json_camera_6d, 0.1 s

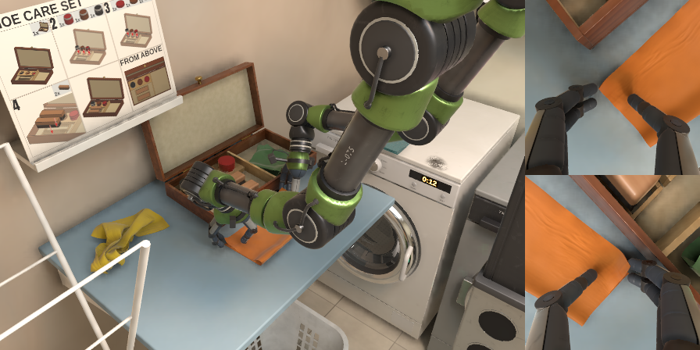R 72 54 1475, -22 78 58, -12 -61 78, 42, tips 0 -30 145, 12 29 146, -12 29 147. L -79 167 1320, -4 69 73, 100 -2 8, 42, tips 0 30 145, 12 -29 147, -12 -29 146. Base. Camera 1815, -1 -81 -59
{"right": {"position": [0.072, 0.054, 1.475], "rotation": [-0.968, -0.103, -0.229, -0.120, -0.613, 0.781], "gripper": 0.042, "thumb": [0.000, -0.030, 0.145], "index": [0.012, 0.029, 0.146], "middle": [-0.012, 0.029, 0.147]}, "left": {"position": [-0.079, 0.167, 1.320], "rotation": [-0.071, -0.728, 0.682, 0.997, -0.022, 0.080], "gripper": 0.042, "thumb": [0.000, 0.030, 0.145], "index": [0.012, -0.029, 0.147], "middle": [-0.012, -0.029, 0.146]}, "base": [0.000, 0.000, 0.000]}

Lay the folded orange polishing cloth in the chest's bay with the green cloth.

{"right": {"position": [0.071, 0.040, 1.474], "rotation": [-0.968, -0.103, -0.230, -0.120, -0.613, 0.781], "gripper": 0.042, "thumb": [0.000, -0.030, 0.145], "index": [0.012, 0.029, 0.146], "middle": [-0.012, 0.029, 0.147]}, "left": {"position": [-0.086, 0.160, 1.313], "rotation": [-0.071, -0.728, 0.682, 0.997, -0.022, 0.080], "gripper": 0.043, "thumb": [0.000, 0.031, 0.145], "index": [0.012, -0.029, 0.147], "middle": [-0.012, -0.030, 0.146]}, "base": [0.000, 0.000, 0.000]}
